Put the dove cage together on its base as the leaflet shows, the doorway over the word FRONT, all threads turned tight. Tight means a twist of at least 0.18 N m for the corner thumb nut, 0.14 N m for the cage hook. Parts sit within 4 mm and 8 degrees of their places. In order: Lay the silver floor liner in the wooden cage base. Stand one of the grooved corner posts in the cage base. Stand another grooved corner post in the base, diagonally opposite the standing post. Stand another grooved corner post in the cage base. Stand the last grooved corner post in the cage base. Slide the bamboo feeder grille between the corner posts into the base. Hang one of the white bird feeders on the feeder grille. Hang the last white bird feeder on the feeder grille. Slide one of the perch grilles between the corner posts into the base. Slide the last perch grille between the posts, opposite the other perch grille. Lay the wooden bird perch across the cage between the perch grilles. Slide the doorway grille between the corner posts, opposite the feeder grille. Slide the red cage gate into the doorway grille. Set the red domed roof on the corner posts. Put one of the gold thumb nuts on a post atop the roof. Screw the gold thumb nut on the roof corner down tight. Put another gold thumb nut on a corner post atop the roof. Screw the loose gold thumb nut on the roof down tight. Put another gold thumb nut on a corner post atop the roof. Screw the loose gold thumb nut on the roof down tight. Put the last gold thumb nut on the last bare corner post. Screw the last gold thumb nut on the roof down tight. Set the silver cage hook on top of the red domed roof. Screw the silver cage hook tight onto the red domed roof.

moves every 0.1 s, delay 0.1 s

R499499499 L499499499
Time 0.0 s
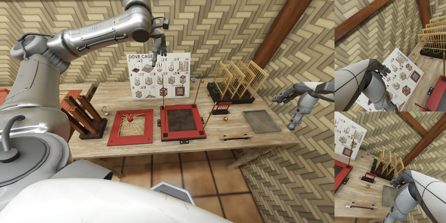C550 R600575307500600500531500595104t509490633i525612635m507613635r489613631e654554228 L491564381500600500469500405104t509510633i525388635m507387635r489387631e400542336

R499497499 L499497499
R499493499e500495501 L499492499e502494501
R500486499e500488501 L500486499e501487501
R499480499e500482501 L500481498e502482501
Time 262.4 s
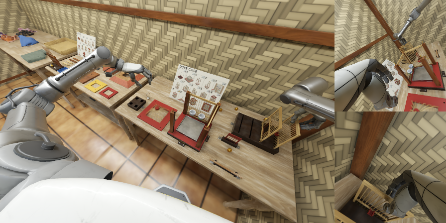C550 R681629332500600500584500446024t515531634i525570636m507571635r489572632e644561258 L466603385534594505407535488044t514480634i525419636m506419635r489418631e375575311

R500499499t501507500i500494500m500493501r500508500
Rt503515499i501494500
Rt503516498i501494500m500492500
Ri499493499m499491497
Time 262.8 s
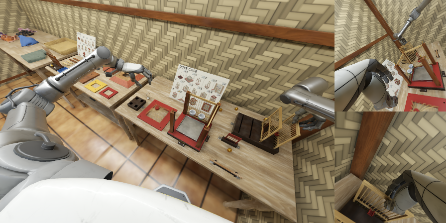C550 R681629332500600500584500446008t517541634i526565636m507565636r489579632e644562259 L466603385534594505407535488044t514480634i525419636m506419635r489418631e375575311

Rt501506499i499492499m499491497
Rt502509498m499490497
Rt502513496i499491498m500490496
Ri498490497m500492497
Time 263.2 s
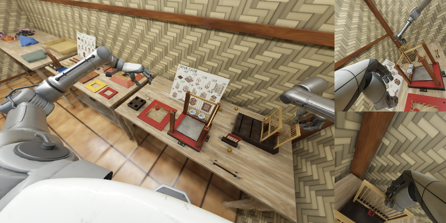C550 R681629332500600500584500446002t517543634i526561636m506561636r489580632e644562259 L466603385534594505407535488044t514480634i525419636m506419635r489418631e375575311

hold
hold
R500490499t503514495i498492497
R500479499
R499472498
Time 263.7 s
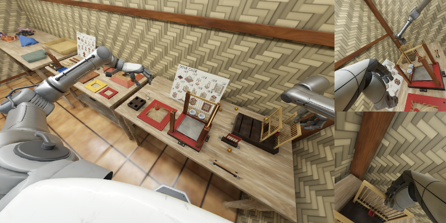C550 R681627332500600500584500446001t517543634i525560636m506560636r489580632e644561258 L466603385534594505407535488044t514480634i525419636m506419635r489418631e375575311

R499469498
R500464499
R500459499e500480505
R500453499e500477504
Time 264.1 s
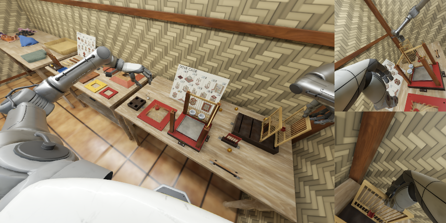C550 R681612332500600500584500446001t517543634i525560636m506560636r489580632e645555257 L466603385534594505407535488044t514480634i525419636m506419635r489418631e375575311

R499448499e498475504
R499446498e497469505
R499446498499500500500e494460506
R500449499e491456507
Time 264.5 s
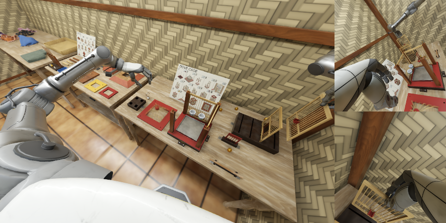C550 R680590332500600500584500446001t517543634i525560636m506560636r489580632e645543256 L466603385534594505407535488044t514480634i525419636m506419635r489418631e375575311

R500454499e490462507
R500463499e491473506
R500474498e493482505
R500487498e495491505
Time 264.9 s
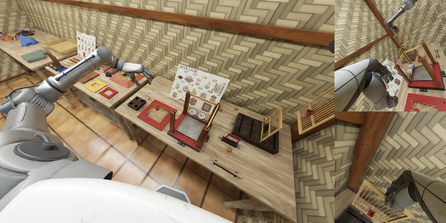C550 R681572332500600499584499446001t517543634i525560636m506560636r489580632e643526257 L466603385534594505407535488044t514480634i525419636m506419635r489418631e376575311

hold
R500499499
hold
hold
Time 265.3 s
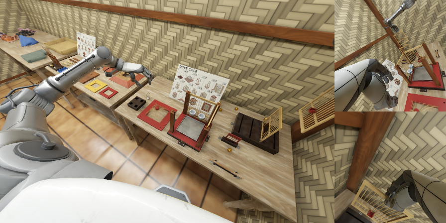C550 R681570332500600499584500446001t517543634i525560636m506560636r489580632e642523257 L466603385534594505407535488044t514480634i525419636m506419635r489418631e375575311

hold
R499488498e496493505
R495478499500498500500e494486503
R481479502500490500500e496483496
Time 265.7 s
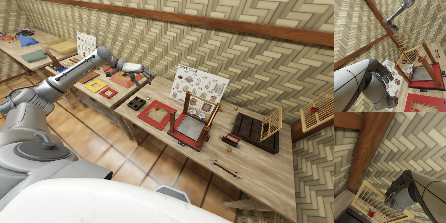C550 R680567332500600499584499447001t517543634i525560636m506560636r489580632e641522257 L466603385534594505407535488044t514480634i525419636m506419635r489418631e375575311

R465485506500481500500e500488490
R454489508500474500500e503493488
R449492509500471500500e502493490
R447495509500470501500
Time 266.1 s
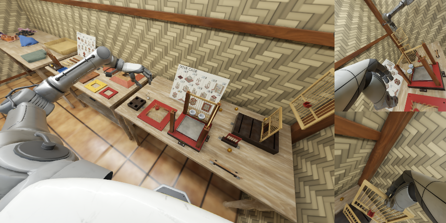C550 R665562335501600499597499475001t517543634i525560636m506560636r489580632e642516252 L466603385534594505407535488044t514480634i525419636m506419635r489418631e375575311

R446495510499470501500
R446494510499470501500
R446494510500470501500
R446495510500470501500e498495501
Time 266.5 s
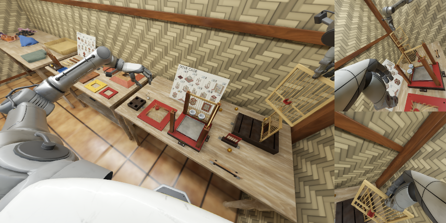C550 R641559340502600499598498520001t517543634i525560636m506560636r489580632e642514249 L466603385534594505407535488044t514480634i525419636m506419635r489418631e375575311

R447495509500470501500e496494504
R447494509500470501500e497500507
R447494510500469501500e497504510
R447495510500469501500
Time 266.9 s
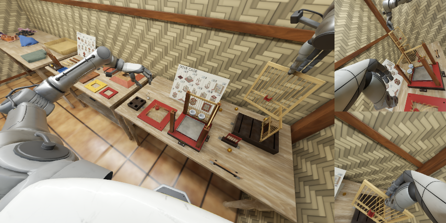C550 R618557345503600499579498561001t517543634i525560636m506560636r489580632e641512250 L466603385534594505407535488044t514480634i525419636m506419635r489418631e376575311

R447495510500470501500
R446494510500470501500
R446494509500469501500
R447495509500470501500e491499518
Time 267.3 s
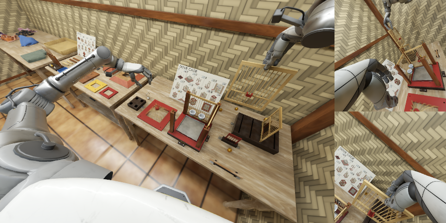C550 R595555349503600500544499590001t517543634i525560636m506560636r489580632e639512255 L466603385534594505407535488044t514480634i525419636m506419635r489418631e376575311

R447495510500470501500e489499520
R447494510501470501500e488502522
R447495510501469501500e486503524
R448494510500470501500
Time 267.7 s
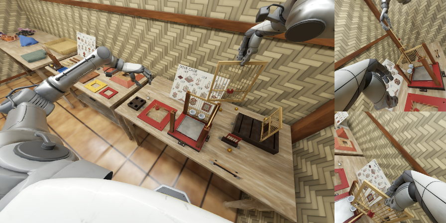C550 R572553354504600501500499600001t517543634i525560636m506560636r489580632e635512263 L466603385534594505407535488044t514480634i525419636m506419635r489418631e376575311

R447494510500470501500
R447494509501470501500
R447494509501469501500
R447494510501469501500
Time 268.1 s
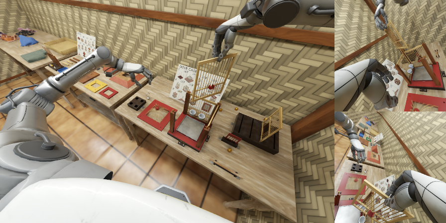C550 R548551358503600502456499590001t517543634i525560636m506560636r489580632e627512274 L466603385534594505407535488044t514480634i525419636m506419635r489418631e376575311

R448495510500470501500e468506533
R450498509500472501500e466508532
R455502508501475501500e467512530
R470516505501483501500e478517522
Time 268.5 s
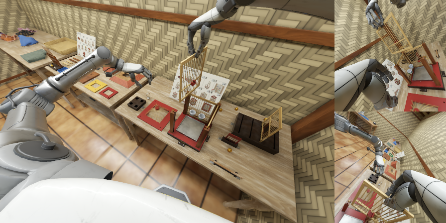C550 R526550363502600503422500562001t517543634i525560636m506560636r489580632e613514288 L466603385534594505407535488044t514480634i525419636m506419635r489418631e376575311

R485528502501491501500
R496530499500496501500
R501523498
R501513498
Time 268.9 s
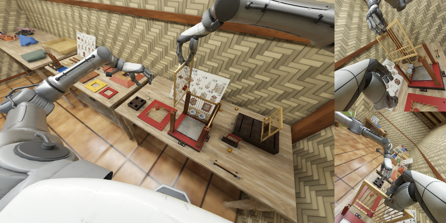C550 R520561364501600504414499551001t517543634i525560636m506560636r489580632e608522294 L466603385534594505407535488044t514480634i525419636m506419635r489418631e376575311

hold
hold
hold
hold
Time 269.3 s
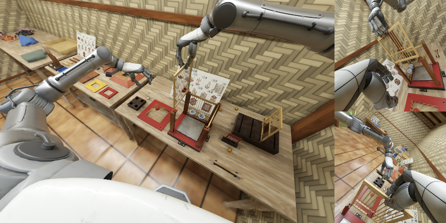C550 R519564364501600504414499551001t517543634i525560636m506560636r489580632e609524295 L466603385534594505407535488044t514480634i525419636m506419635r489418631e376575311

R502499498
hold
hold
hold
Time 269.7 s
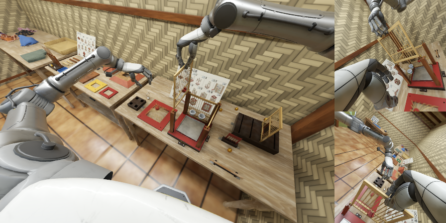C550 R520564364501600504414499552001t517543634i525560636m506560636r489580632e609524294 L466603385534594505407535488044t514480634i525419636m506419635r489418631e376575311

hold
hold
R502499498
hold
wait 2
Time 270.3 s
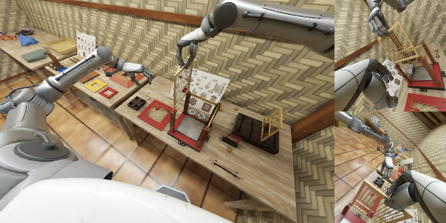C550 R520564364501600504414499552001t517543634i525560636m506560636r489580632e609524294 L466603385534594505407535488044t514480634i525419636m506419635r489418631e376575311

R502501498501500501500
R504504498
R504504498501500501500
R503503498
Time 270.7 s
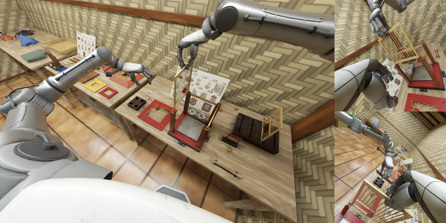C550 R521565364500600505414498551001t517543634i525560636m506560636r489580632e610525294 L466603385534594505407535488044t514480634i525419636m506419635r489418631e376575311

hold
R501500498
hold
hold
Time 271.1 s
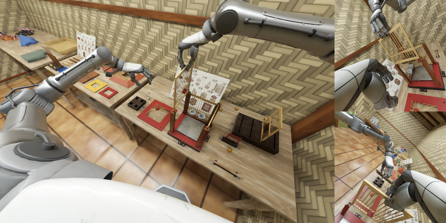C550 R521566364500600505414497551001t517543634i525560636m506560636r489580632e611526294 L466603385534594505407535488044t514480634i525419636m506419635r489418631e376575311

hold
hold
hold
hold
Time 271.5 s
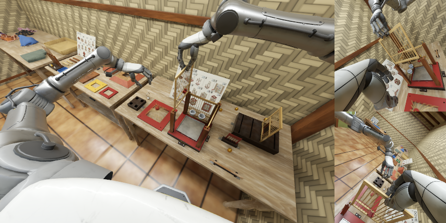C550 R521566364500600505414497551001t517543634i525560636m506560636r489580632e611526294 L466603385534594505407535488044t514480634i525419636m506419635r489418631e376575311

hold
R500500499
R500502499
R500503499
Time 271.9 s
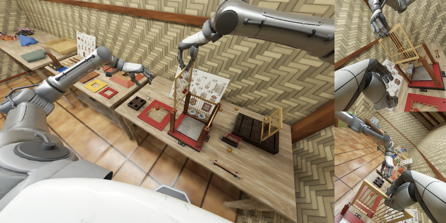C550 R521566365500600505414497551001t517543634i525560636m506560636r489580632e611526294 L466603385534594505407535488044t514480634i525419636m506419635r489418631e376575311

R500503498
R500503497
R500503496
R500504496
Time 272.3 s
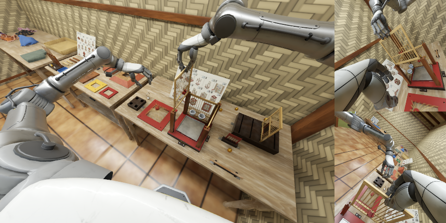C550 R521568364500600505414497552001t517543634i525560636m506560636r489580632e611527294 L466603385534594505407535488044t514480634i525419636m506419635r489418631e376575311

R501504497
R501503498
R501503499
R501502498
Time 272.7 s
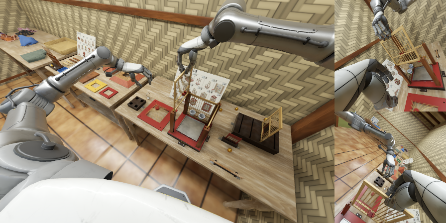C550 R520570364500600505414497551001t517543634i525560636m506560636r489580632e611528294 L466603385534594505407535488044t514480634i525419636m506419635r489418631e376575311

R501501498
hold
hold
hold
R502504501499500501500
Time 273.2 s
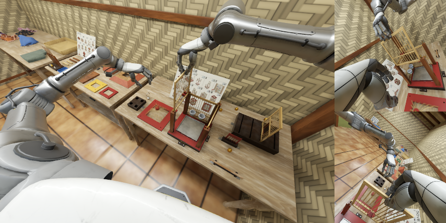C550 R521571364500600505414497551001t517543634i525560636m506560636r489580632e611528294 L466603385534594505407535488044t514480634i525419636m506419635r489418631e376575311

R503511504498500501500
R504514505497499501500e495508505
R503516504498499502500
R502523501499500501500
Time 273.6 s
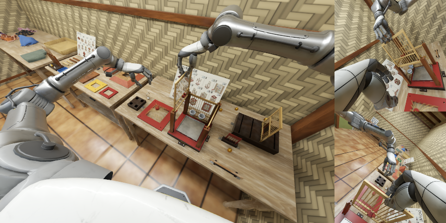C550 R521575366498600502414498551001t517543634i525560636m506560636r489580632e611531295 L466603385534594505407535488044t514480634i525419636m506419635r489418631e376575311

R501531499
R501539498
R501542498
R501544498e498525503
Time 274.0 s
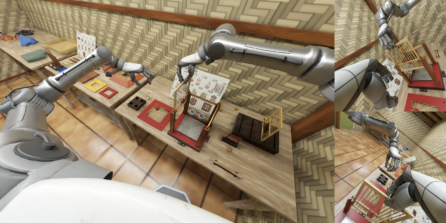C550 R522588367498600501414498551001t517543634i525560636m506560636r489580632e611539296 L466603385534594505407535488044t514480634i525419636m506419635r489418631e376575311

R500544498e498524503
R501543498
R501541498
R501535497
